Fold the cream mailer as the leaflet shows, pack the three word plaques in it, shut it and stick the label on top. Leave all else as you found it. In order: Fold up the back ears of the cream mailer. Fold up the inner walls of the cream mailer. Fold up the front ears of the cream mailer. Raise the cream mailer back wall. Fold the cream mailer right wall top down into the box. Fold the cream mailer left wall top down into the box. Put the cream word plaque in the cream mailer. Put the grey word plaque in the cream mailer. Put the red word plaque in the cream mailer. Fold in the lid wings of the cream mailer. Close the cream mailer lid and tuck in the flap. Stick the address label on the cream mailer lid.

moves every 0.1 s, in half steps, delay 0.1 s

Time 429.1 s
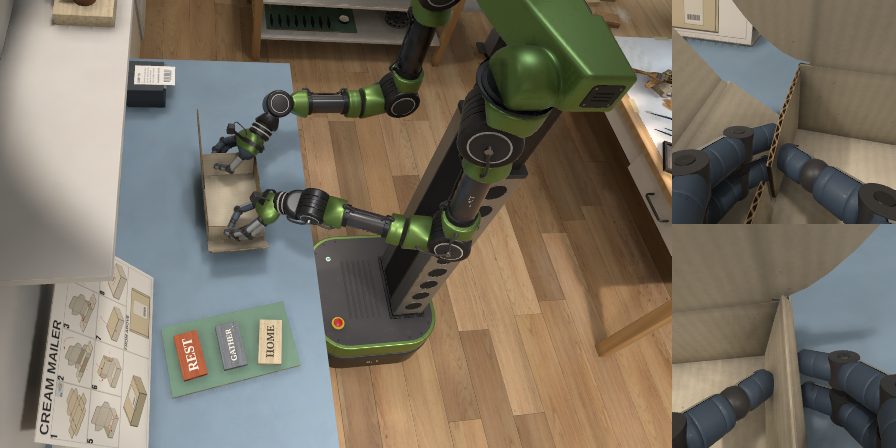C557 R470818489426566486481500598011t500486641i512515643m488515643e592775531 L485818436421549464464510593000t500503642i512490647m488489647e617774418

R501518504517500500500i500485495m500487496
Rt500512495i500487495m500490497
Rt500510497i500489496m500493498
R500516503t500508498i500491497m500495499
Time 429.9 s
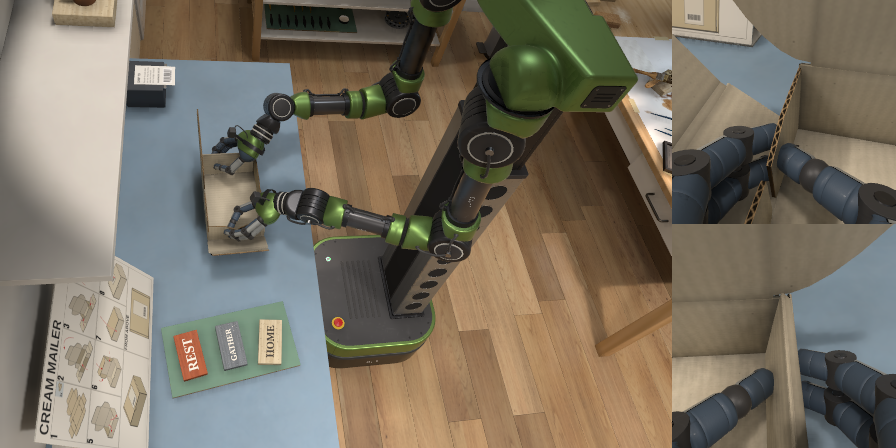C557 R471818489425566492481491598010t500486643i512514644m488513645e592775531 L485818436421549464464510593000t500503642i512490647m488489647e617774418

R498514501499498498500t500508498i500491497m500495498
R497510502496498501500t500515493i500485493m500489495
R498508504493498500500t500516493
R498508504491498501500t500517493i500483493m500487495
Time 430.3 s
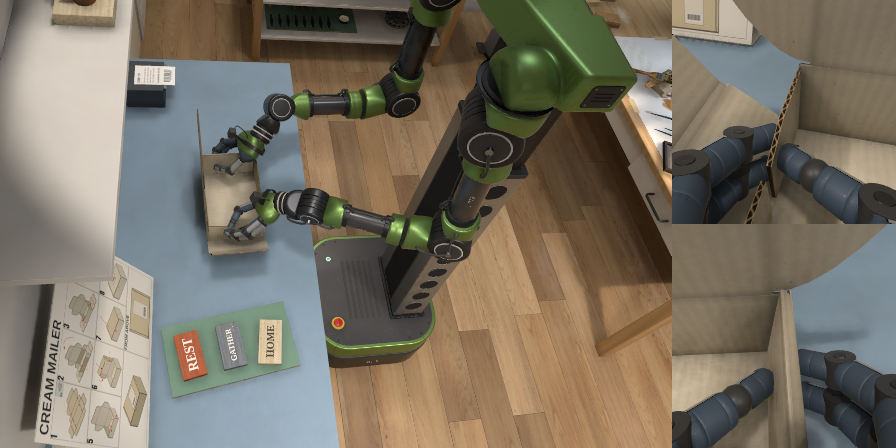C557 R470819489425565490481492598008t500487643i512513644m488512644e592775531 L485818436421549464464510593000t500503642i512490647m488489647e617774418

R500506503490498503500
R500506503490498503500m500488496
R500506503490498503500
R500504503490498503500
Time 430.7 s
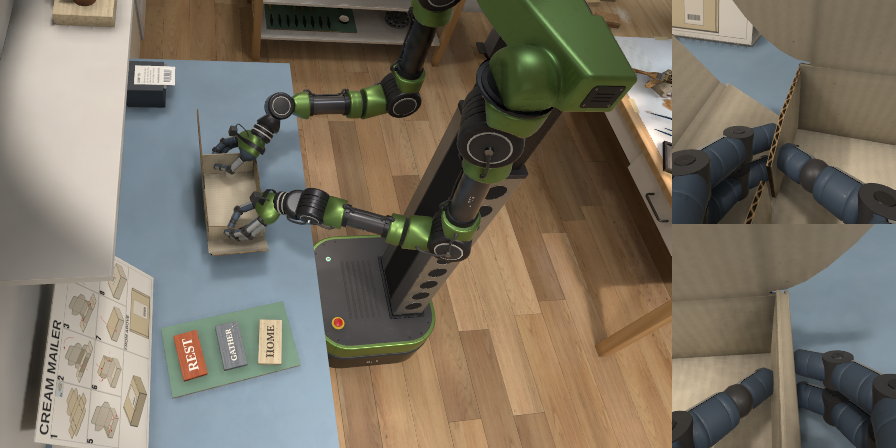C557 R471819489424563486480497598007t500487643i512512644m488511644e593775531 L485818436421549464464510593000t500503642i512490647m488489647e617774418

R500512503491500501500t500518492i500484493m500487495
R498524501496502501500
R498536501500504500500
R500544503
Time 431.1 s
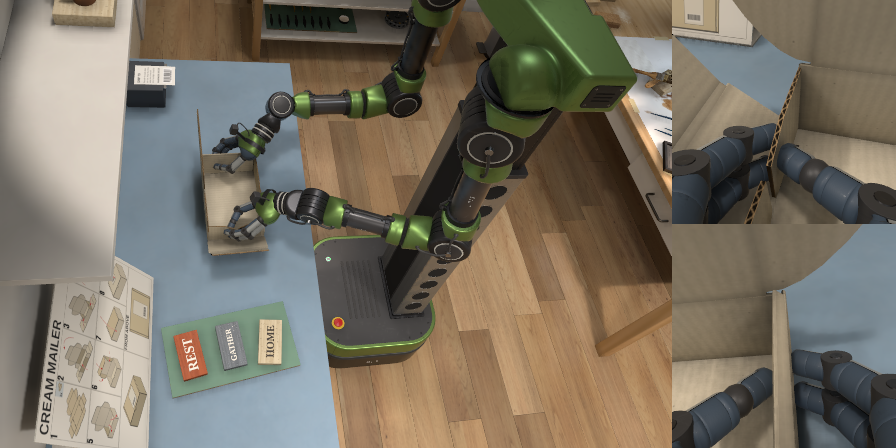C557 R470819490422561484480500598007t500487643i512511643m488511644e594775531 L485818436421549464464510593000t500503642i512490647m488489647e617774418

R500550503502504499500t500519491i500487496m500487495
R500552503
R500554503502502496500
hold
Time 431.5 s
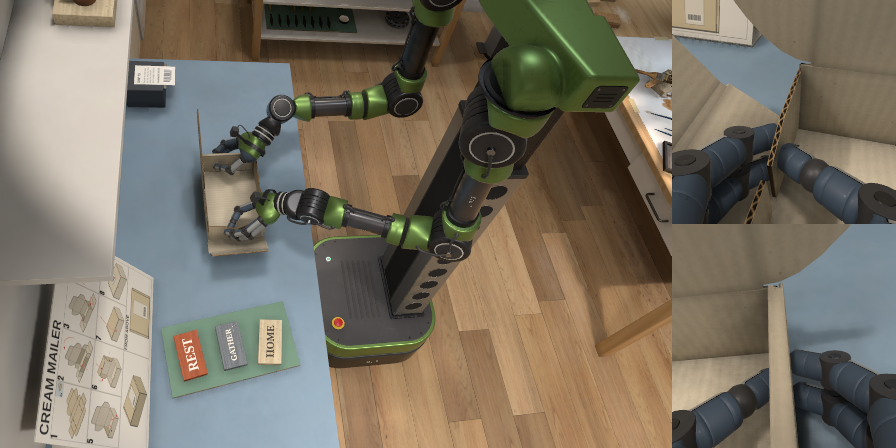C557 R470821490422561486482499598003t500490642i512511644m488511644e593775531 L485818436421549464464510593000t500503642i512491647m488490647e616774418

hold
R493504500 L493504500500500500500
R493502500498500501500
hold
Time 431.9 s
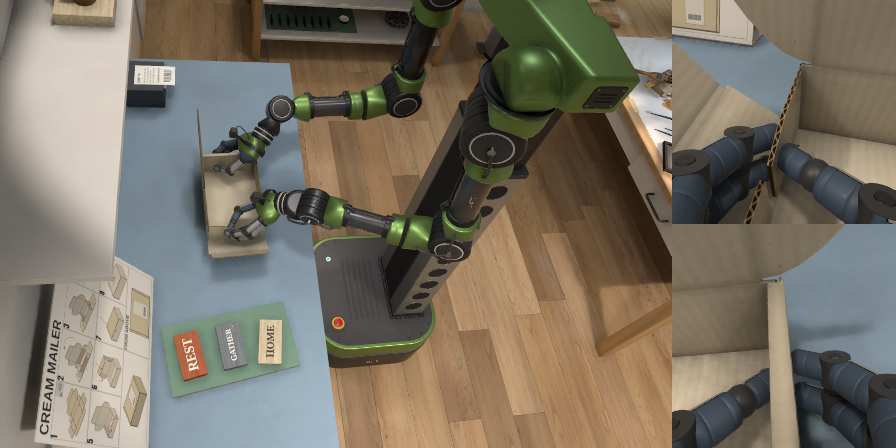C557 R470821490423563487482499598004t500490642i512511644m488511644e593775531 L485818436421549464463510593000t500503642i512491647m488489647e616774418

hold
hold
R501514502t500514493i500489495m500489495
R505522504498500504500t500509496i500493497m500493497
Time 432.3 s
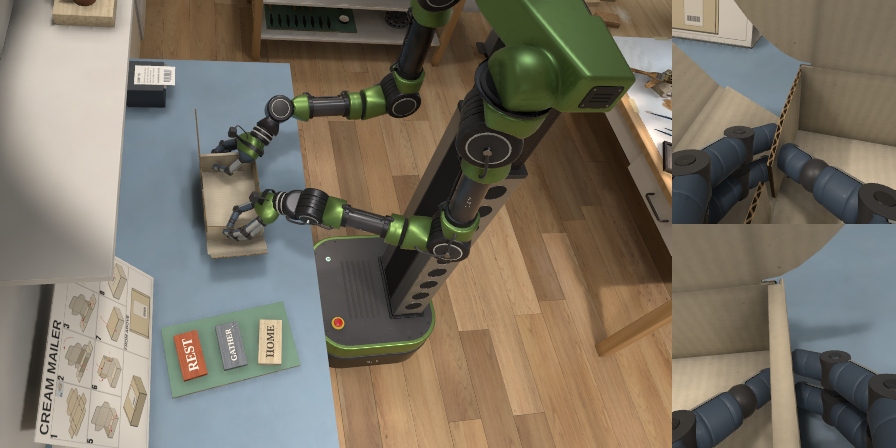C557 R470821490423562486482499598004t500490642i512511644m488511644e593775531 L484818436421549464463509593000t500503642i512491647m488489647e617774418

R505530504t500505498i500495499m500495499
R505536504t500503499i500497499m500497499
R505540504501502502500t500502500i500499500m500499500
R504544505t500501500
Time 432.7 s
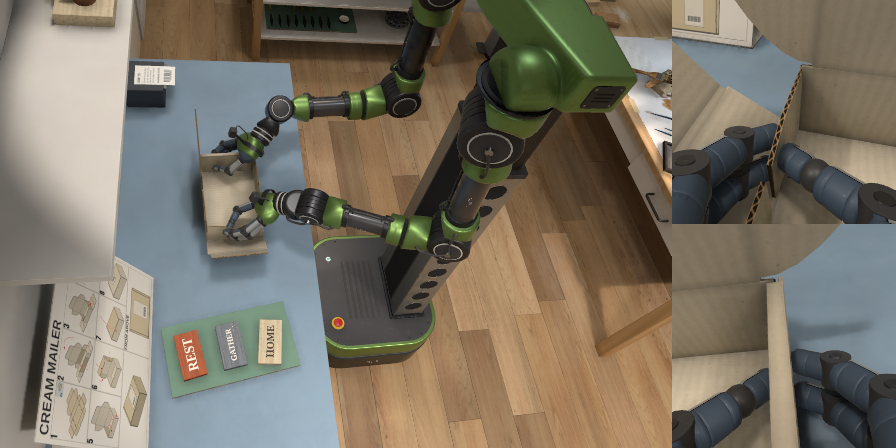C557 R470822490423562486482499598005t500489642i512511645m488511644e593775531 L484818435421549464463509593000t500503642i512491647m488489647e617774418

R502542503t500501500i500501500m500500501
Rt500501500
Rt500501500m500501500
Rt500501500i500501501m500501500
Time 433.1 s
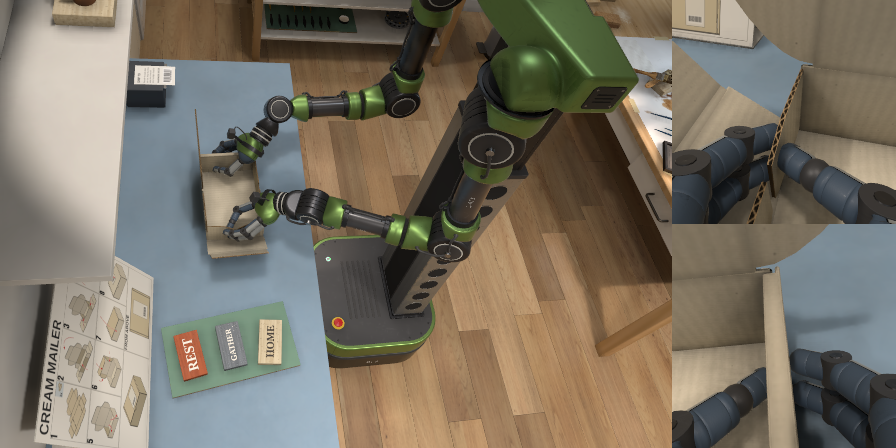C557 R470823490425565489483497598008t500487644i512512645m488512645e592775531 L484818435421549463463509593000t500504642i512491647m488489647e616774418

Rt500501500i500501501
Rt500502500i500500501
Rt500502500
Ri500499500
R502532499490500510500t500507497i500495498m500496499 L497504502t500491496i500510496m500509496
R499520498492500506500t500515493i500489495m500490496 L497500502t500499500i500501500m500501500
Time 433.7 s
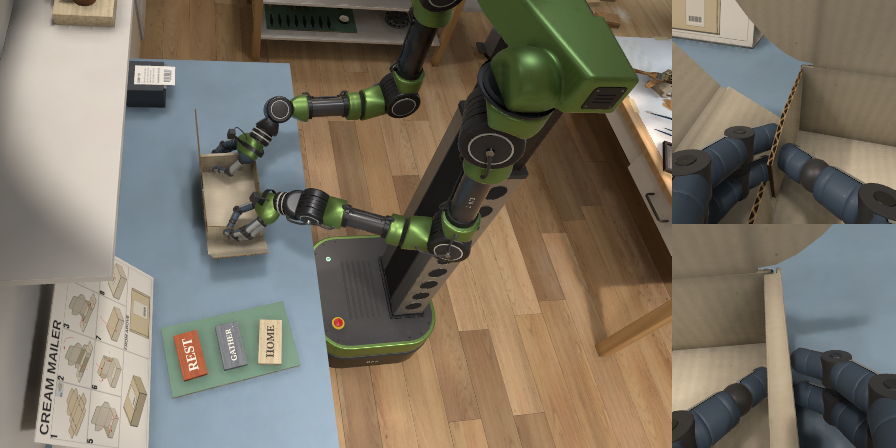C557 R470823490425565489482496598009t500486644i512512646m488512645e592775531 L484818435421549463463509592000t500504642i512491647m488489647e616774418

R496514498491498504500t500521489i500485493m500485494 L498498504t500501500i500499500m500499500
R496512498 L498494504t500503500i500498500m500498500
Rt500520490i500486494m500486494 L498490504t500504499i500497499m500497499
R497510500497498510500 L498488504t500508501i500492499m500494499
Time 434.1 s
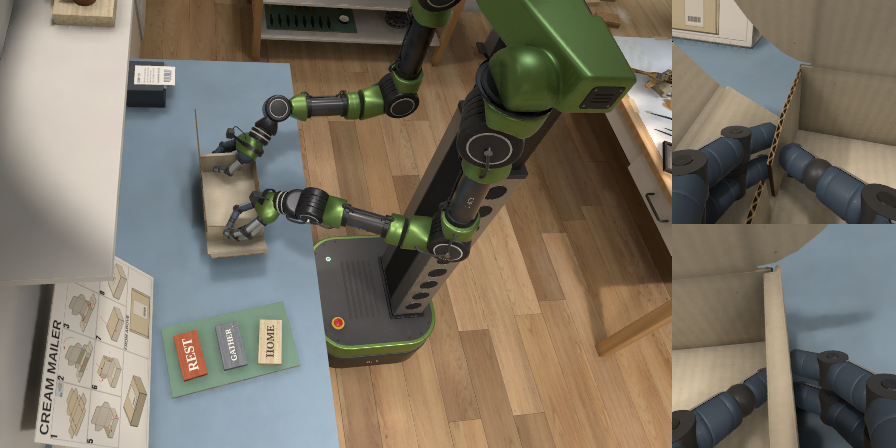C557 R470823490426566488482499598004t500489643i512510644m488510644e592775531 L484818436421549464463510593002t500506643i512488648m488487648e617774418

L497478500501504494500t500510502i500493499
L498458497499514486500t500509502i500496499m500497500
L497434492502524476500
L496416491506528474500t500503501
